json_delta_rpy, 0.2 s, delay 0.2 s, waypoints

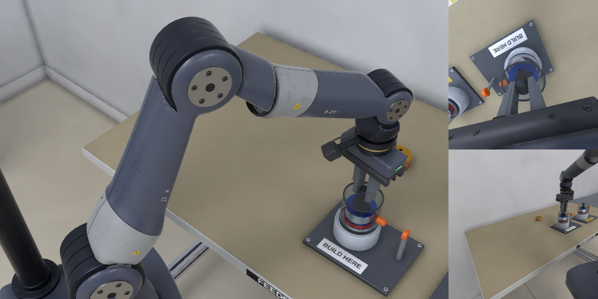R 546 -22 136, 2 0 -100, -20 98 0, 19. Base. Camera 49 -527 891, 29 66 -69, 90 -43 -4

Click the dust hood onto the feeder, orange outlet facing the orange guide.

{"arm": {"position": {"x": -1.8, "y": 0.9, "z": -4.0}, "rotation": {"roll": 0.1, "pitch": 0.3, "yaw": 0.0}, "grip": 0.01}, "base": {"forward": -0.1, "left": -0.2, "turn_left": 0.0}}
